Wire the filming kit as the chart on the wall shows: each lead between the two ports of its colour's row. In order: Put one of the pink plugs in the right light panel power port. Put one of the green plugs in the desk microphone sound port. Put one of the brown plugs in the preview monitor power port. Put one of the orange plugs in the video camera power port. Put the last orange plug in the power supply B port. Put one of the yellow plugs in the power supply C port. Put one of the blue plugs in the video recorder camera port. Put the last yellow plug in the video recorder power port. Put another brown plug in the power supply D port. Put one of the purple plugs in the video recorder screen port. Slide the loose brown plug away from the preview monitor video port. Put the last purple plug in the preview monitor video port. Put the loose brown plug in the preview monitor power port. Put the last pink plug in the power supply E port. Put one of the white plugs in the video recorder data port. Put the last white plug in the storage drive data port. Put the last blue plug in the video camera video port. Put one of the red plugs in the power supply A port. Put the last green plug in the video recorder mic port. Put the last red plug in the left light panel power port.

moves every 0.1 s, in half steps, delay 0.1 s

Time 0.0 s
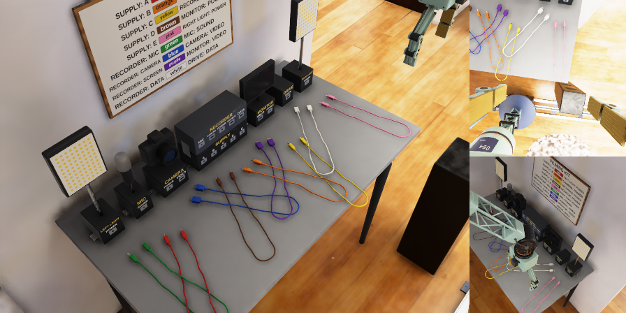C548 R631692522500600500568500573176e658533435

hold
B500505500
B500517500
B500532500
B500544500
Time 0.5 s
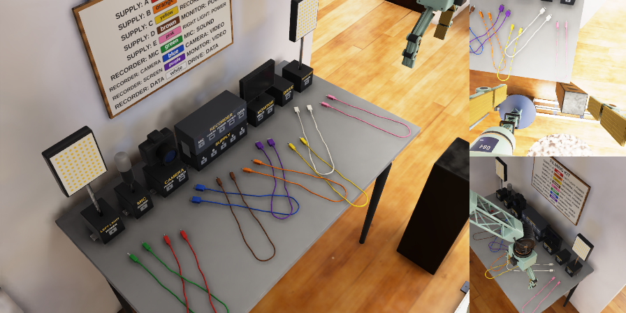C548 R628692519500600499568501573176e656533433

B500548500
B500545500
B500535500
B500520500
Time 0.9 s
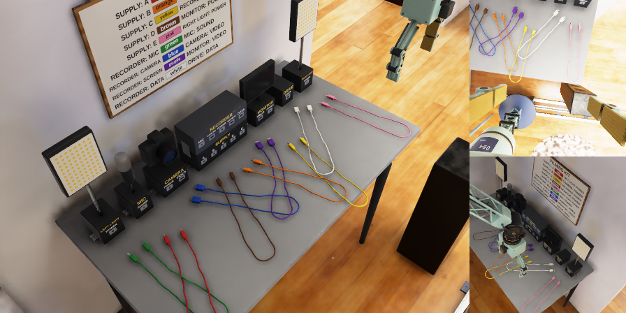C548 R615692504500600500568500573176e643533418

hold
hold
hold
hold
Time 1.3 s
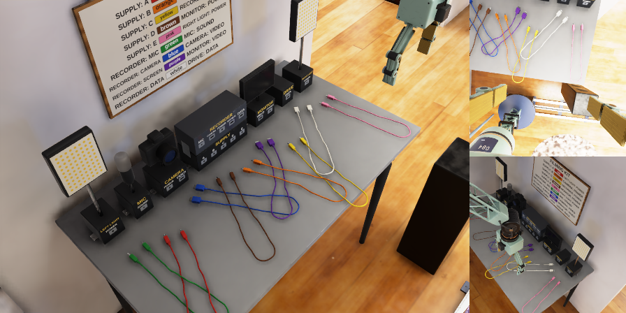C548 R613692502500600500568500573176e639533414

hold
R496514517502500501460
R487530536502500501460
R480548557502498501460
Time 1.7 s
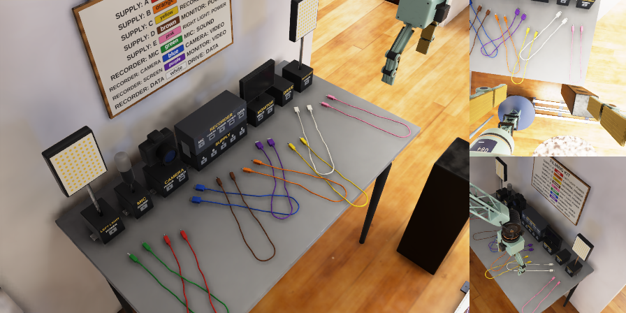C548 R612694505500600501568500573172e639534416

R479556568503498503460
R476560574505498504460
R475562579506498505460
R476562577508498506460
